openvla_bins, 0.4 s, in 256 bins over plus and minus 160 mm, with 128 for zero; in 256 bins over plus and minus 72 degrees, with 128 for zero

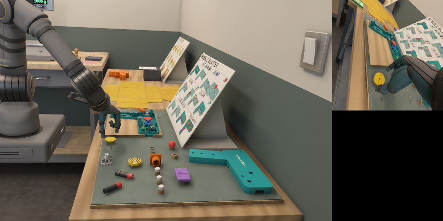R -184 72 1034, -5 95 30, 62 -21 76, 30, tips 13 10 105, 13 68 105, 5 37 62. Base. Camera 442, 5 -95 -30

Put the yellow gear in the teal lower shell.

128 136 130 128 128 128 73 128 132 128 128 124 128 128 128 128 128 128 128
